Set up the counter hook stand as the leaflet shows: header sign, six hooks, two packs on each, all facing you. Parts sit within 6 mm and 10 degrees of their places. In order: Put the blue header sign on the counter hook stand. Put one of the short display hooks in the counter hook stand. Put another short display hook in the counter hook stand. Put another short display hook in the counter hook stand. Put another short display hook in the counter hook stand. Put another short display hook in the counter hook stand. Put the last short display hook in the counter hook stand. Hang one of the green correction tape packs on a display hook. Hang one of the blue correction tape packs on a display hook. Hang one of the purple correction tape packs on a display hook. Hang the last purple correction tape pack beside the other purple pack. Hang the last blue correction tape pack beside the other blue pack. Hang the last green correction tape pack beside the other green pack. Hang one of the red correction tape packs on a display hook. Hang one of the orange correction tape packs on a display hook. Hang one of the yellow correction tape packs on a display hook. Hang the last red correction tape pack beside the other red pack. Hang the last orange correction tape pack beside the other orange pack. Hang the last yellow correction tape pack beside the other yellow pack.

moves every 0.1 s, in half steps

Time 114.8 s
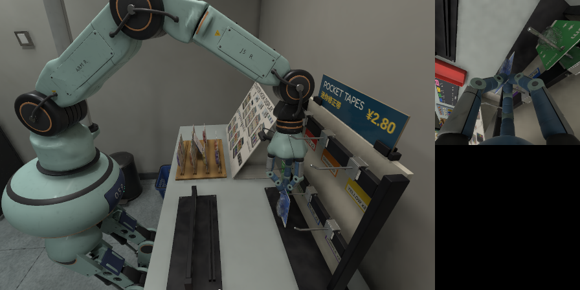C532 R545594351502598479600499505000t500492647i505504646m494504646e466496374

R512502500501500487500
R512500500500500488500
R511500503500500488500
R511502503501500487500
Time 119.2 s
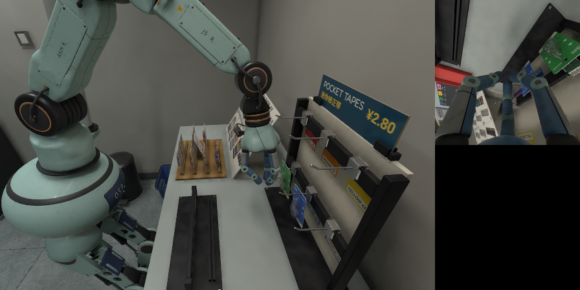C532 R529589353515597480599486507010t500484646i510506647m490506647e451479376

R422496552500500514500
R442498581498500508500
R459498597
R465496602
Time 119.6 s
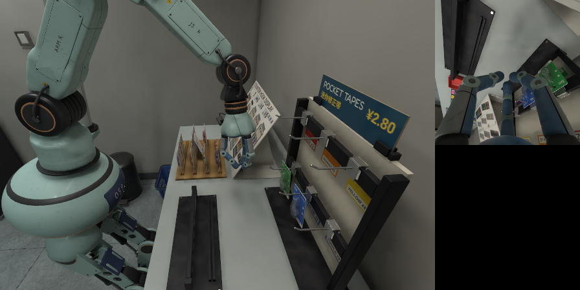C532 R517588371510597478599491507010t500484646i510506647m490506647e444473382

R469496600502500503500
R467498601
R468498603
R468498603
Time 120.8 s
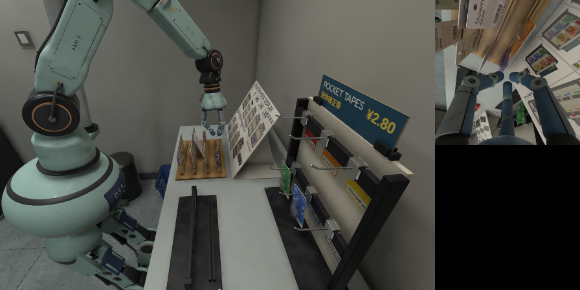C532 R500594425509597479599492507010t500484646i510506647m490506647e440474405

R500520500
hold
hold
hold
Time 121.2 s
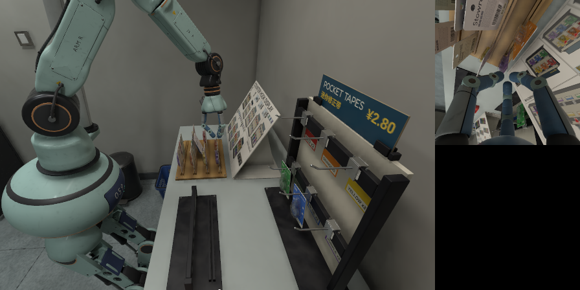C532 R500596425509598480599492507010t500484646i510506647m490506647e441475406

R499510498t500499501i504502500m496502500
R498520494
R500526493t500499500i504502500m496502500
R500528493
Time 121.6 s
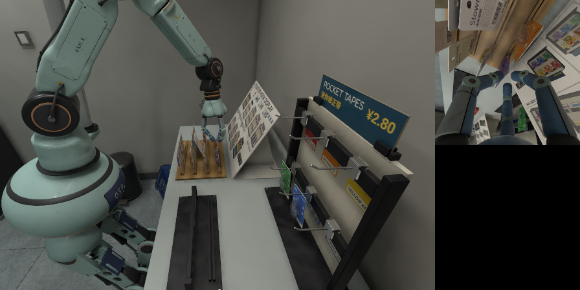C532 R500600424509598480599492507016t500483647i514508647m486508647e443476406

R500526496
R500522496
R501512497
hold
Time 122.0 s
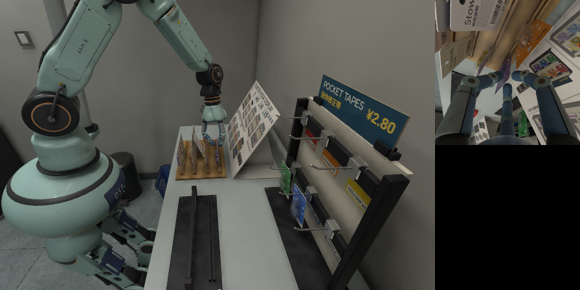C532 R500604423509598480599492507018t500483646i515509647m485508647e445478407

hold
Rt500505500i495497500m505497500
hold
hold
Rt500505500i495497499m505497499
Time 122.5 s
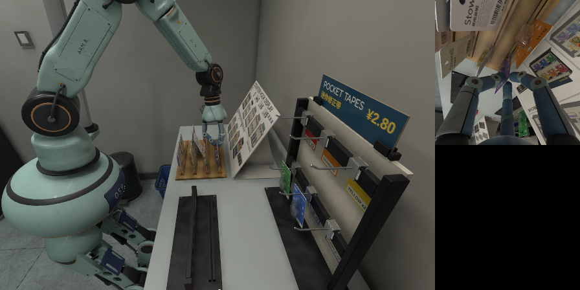C532 R500604423509598480599492507008t500488646i510506647m490506647e445478407

Rt500504500i495497500m505497500
Rt500505500
Rt500499500i500500499m505497500
Rt500504498i496497497m505497497
Rt500510495i488492492m511493492
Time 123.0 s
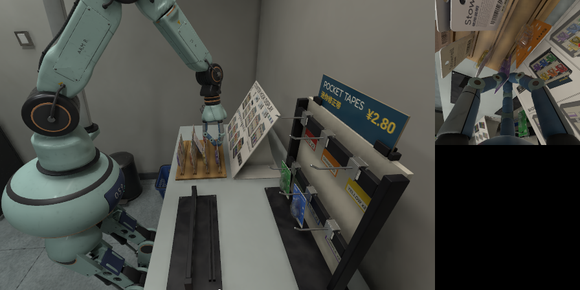C532 R500604423509598480599492507003t500489647i508505647m493505648e445478407

Rt500516491i482489488m517489487
R500498500t500516491i481489487m517489487
R500488500m518489486
R498476501m518489487
R498456501
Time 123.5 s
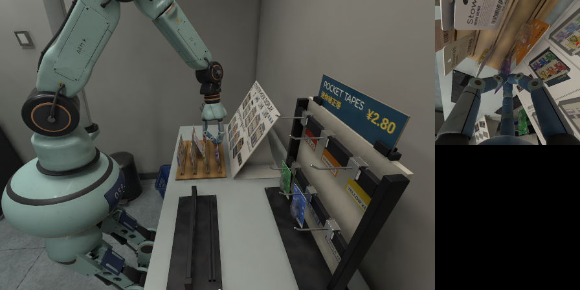C532 R500601423509598480599492507000t500492646i505504646m495504646e444477406

R500438500
R500416500
R500400500498500501500
R499398498
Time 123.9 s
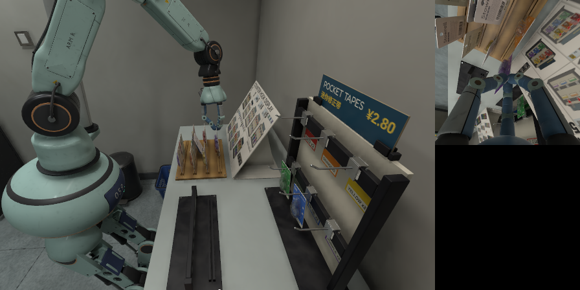C532 R499584424509598480599492507000t500492646i505504646m495504646e435470401

R502408492
R508434467
R513462438499500503500
R519488415
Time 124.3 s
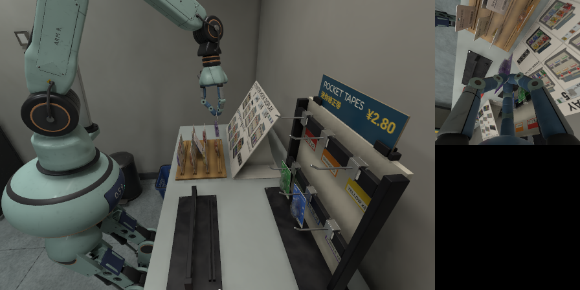C532 R500569416508598480599493507000t500492646i505504646m495504646e428465396

R524504400499502503500
R524514395
R522520396498500501500
R521526395497500502500
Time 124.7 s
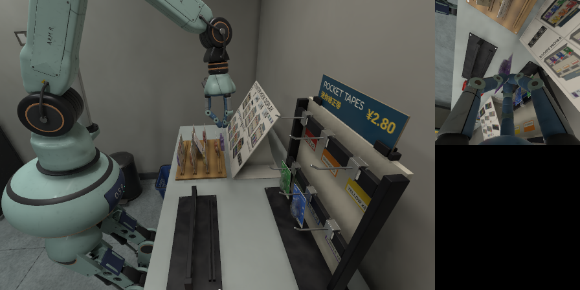C532 R505571397507598480600494506000t500492646i505504646m495504646e430465389

R522530396
R522532399498500501500
R520532397499500503500
R522532396
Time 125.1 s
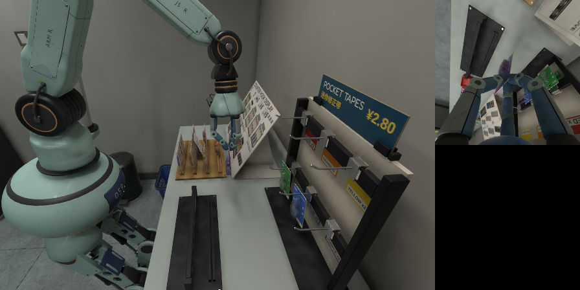C532 R509578372504598480600497506000t500492646i505504646m495504646e436468383

R522532399498502501500
R522532399497502502500
R522532399
R523532398498500501500
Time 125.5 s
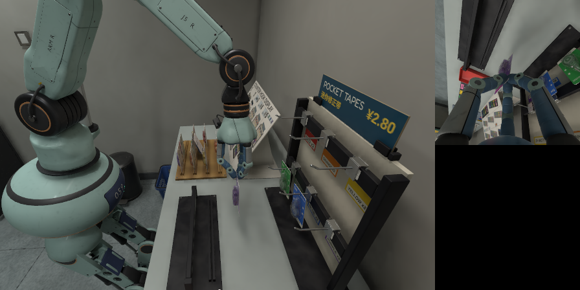C532 R514585349502598479600499505000t500492646i505504646m495504646e444473375

R523532398498500501500
R526532403
R533530410498500501500
R549522436
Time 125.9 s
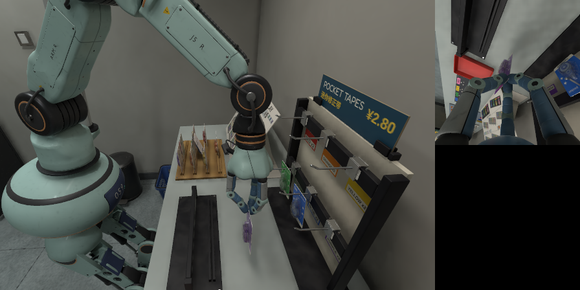C532 R520591328501598479600500505000t500492646i505504646m495504646e452482365

R562514463
R555506486
R541502498
R521500503
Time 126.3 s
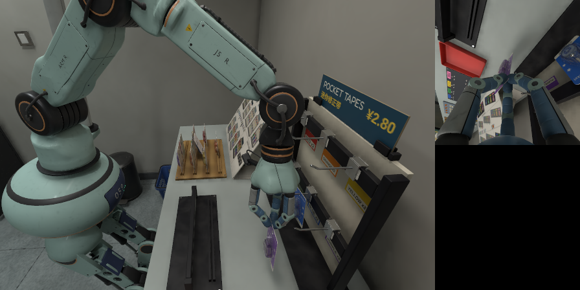C532 R531593323501598479600500505000t500492646i505504646m495504646e460490362

R507500503
hold
hold
R513494501499500503500
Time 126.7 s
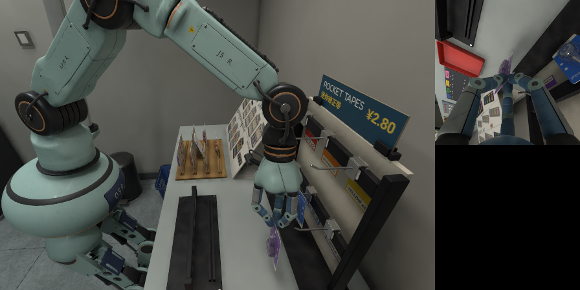C532 R532593323501598479600500505000t500492646i505504646m495504646e460491362

R528490504499500506500
R536490505499500506500
R539490506499500506500
R531498504
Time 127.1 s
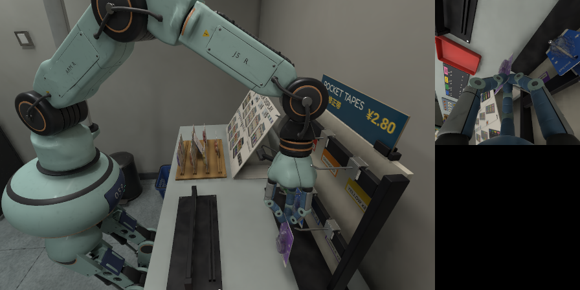C532 R538591324498598478600504505000t500492646i505504646m495504646e465497362

R523506502
R517508501
R515510502501500497500
R515510502501500494500
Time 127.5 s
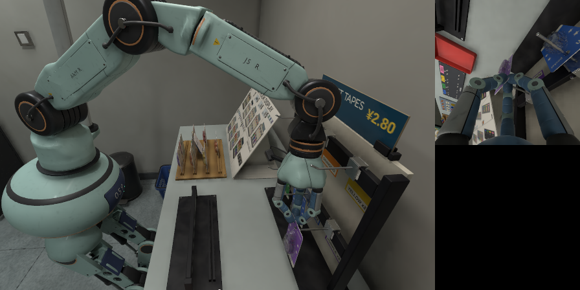C532 R543592324497598478600504505000t500492646i505504646m495504646e468501362

R517510501500500493500
R514506500501500490500
R513502501500500488500
R512500500500500488500
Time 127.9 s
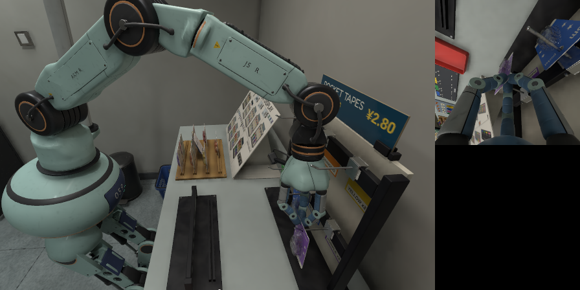C532 R547594325504598478600497505000t500492646i505504646m495504646e468501362

R512502500501500487500
R512500500501500487500
R510500501501500487500
R511500503501500487500
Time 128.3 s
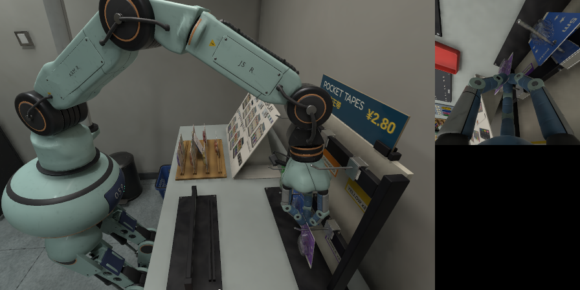C532 R550594325513597479599488505000t500492646i505504646m495504646e466499362

R511502503501500487500
R513502501500498488500
R512500500501498490500
R512500500503500489500
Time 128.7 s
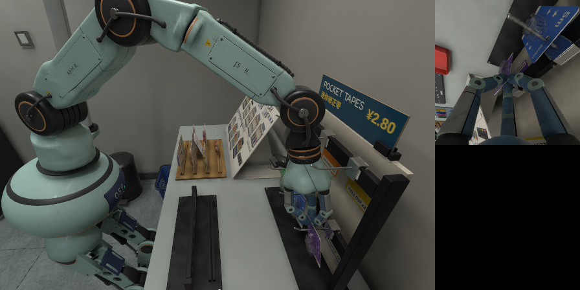C532 R552594325521596480598480506000t500492646i505504646m495504646e465497362

R510502501501500487500
R510502501501500487500
R510500501501500490500
hold
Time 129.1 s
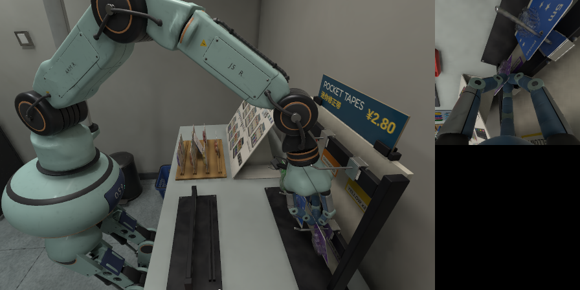C532 R555595325529594480596471505000t500492646i505504646m495504646e464496362

hold
hold
Rt500498499i501500499m499500499
Rt500495499i505502501m495502500
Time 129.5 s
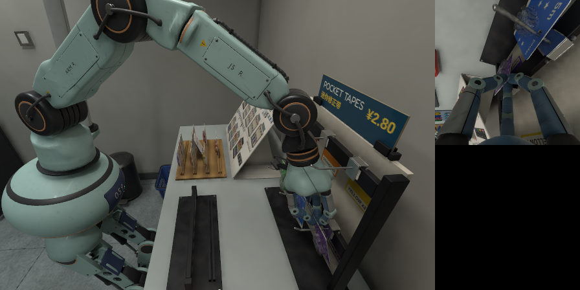C532 R555594325530593480595471505000t500491646i506504646m494504646e464496362

Rt500495499
Rt500494499
Rt500496501m498501501
Rt500499501
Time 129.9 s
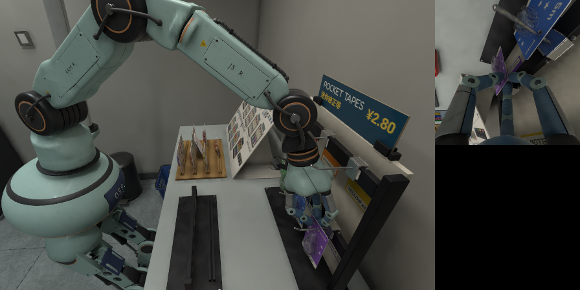C532 R555595325530593480596471505010t500484645i510506647m490506646e464496362

hold
hold
hold
hold
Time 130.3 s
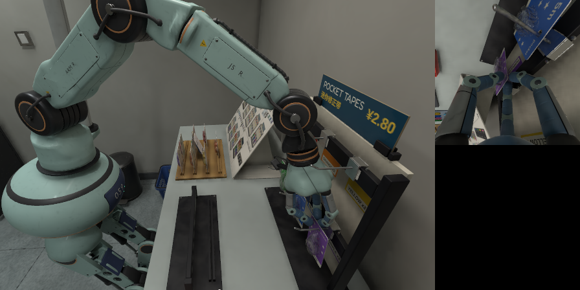C532 R555595325530593480596471505010t500485646i510506647m489506647e464496362

hold
R500490504
R498480508
R499476510
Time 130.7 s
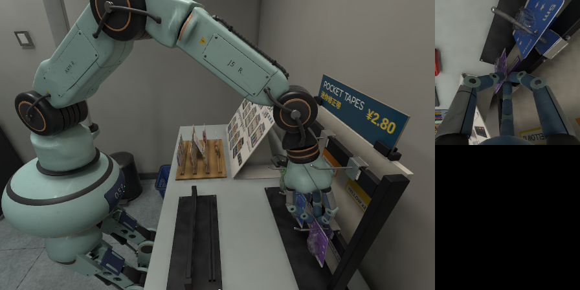C532 R555592326530593480596471505010t500485646i510506647m489506647e463495362

R498478508
R496486505
R489496502499500503500
R468498499500500507500
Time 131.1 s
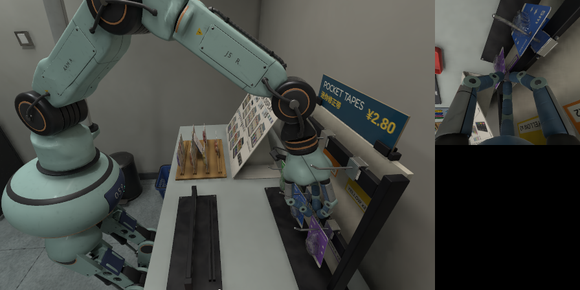C532 R554589327529594480596471505010t500485646i510506647m489506647e462493363

R445498495500500512500
R420496493499500517500
R404496494497498521500
R398496503498498520500
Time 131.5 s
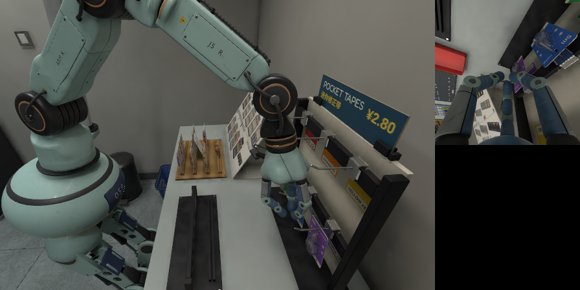C532 R537589326519596479598482506010t500485646i510506647m489506647e456485364

R401498520499500517500
R412498548499500513500
R425498573498500508500
R436496585
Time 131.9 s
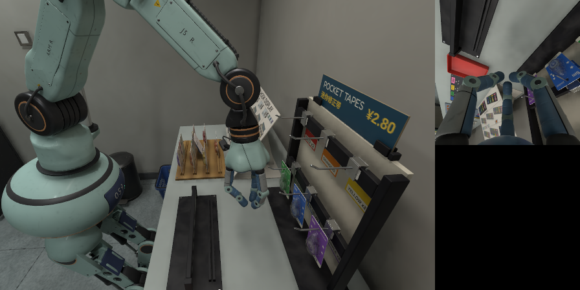C532 R518589336510597478599491507010t500485646i510506647m489506647e446476370

R439498591
R442498591
R442498591
R442498591504500502500
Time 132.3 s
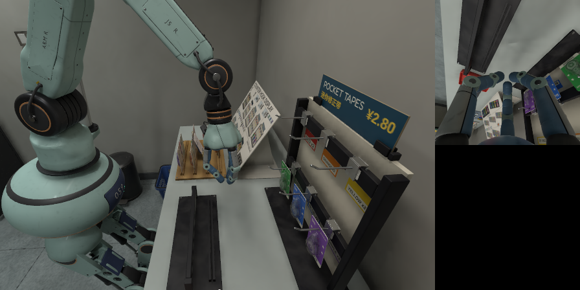C532 R505588355510597478599491507010t500485646i510506647m489506647e436468378

R442498591
R441498594
R443498593
R442498591
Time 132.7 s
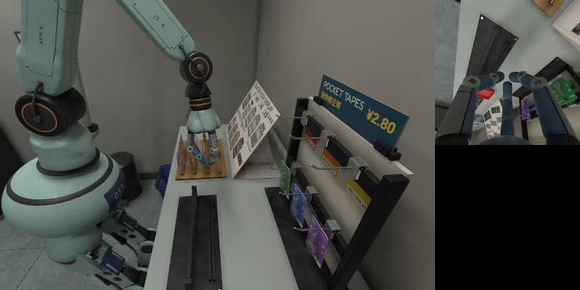C532 R492588375510597479599492507010t500485646i510506647m489506647e427464384

R440500592
R440500592
R443498593
R441498594
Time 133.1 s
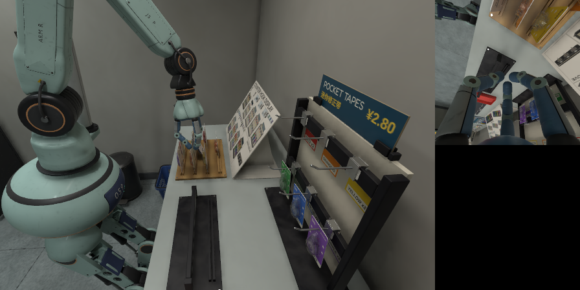C532 R479587395510597479599492507010t500485646i510506647m489506647e420462389

R442500591
R440500592
R445502589
R453518575
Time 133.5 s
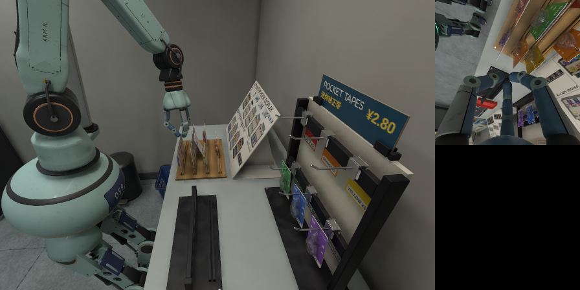C532 R467587415510597478599492507010t500485646i510506647m489506647e417461393

R462536557
R479542534
R494534513
R499520503
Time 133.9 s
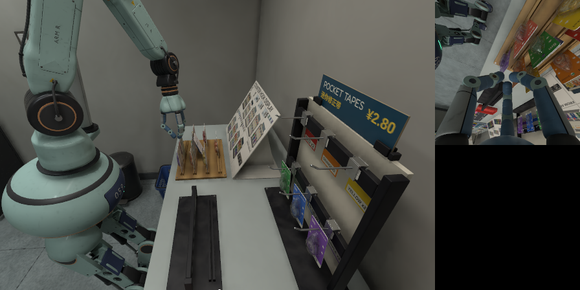C532 R462594423509597479599492507010t500485646i510506647m489506647e422464400

hold
hold
hold
R501510497t500498501i505503500m496502500
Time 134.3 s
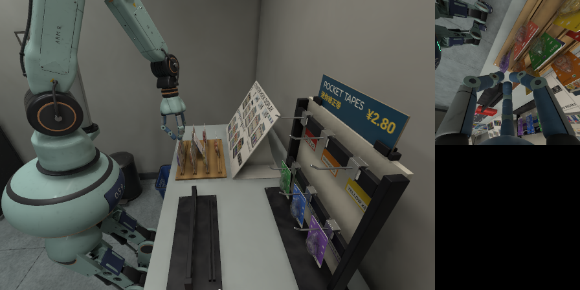C532 R462596423509597479599492507010t500485646i510506647m489506647e422464400

R501522494501500502500
R503528493t500498500i504502500
R503528493
R501526494
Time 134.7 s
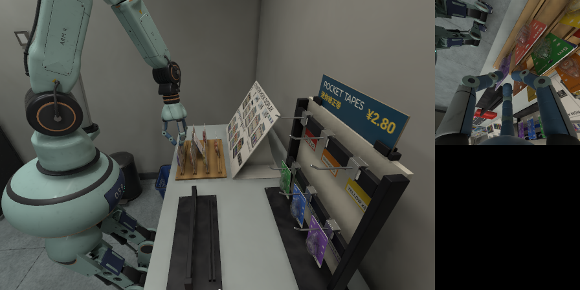C532 R462602421508598480600493507017t500483646i515508647m486508647e426466403

R501522497
R499512498
hold
hold
